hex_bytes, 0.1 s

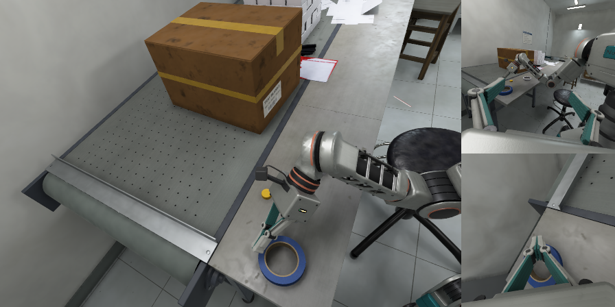R -36 580 202, -57 70 -43, -24 35 90, 0. L 262 383 -201, -1 7 100, 99 13 0, 144. Camera 653, -14 76 64, 98 18 0

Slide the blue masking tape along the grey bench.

7A57D67C7800800800FFC800800800800800800000
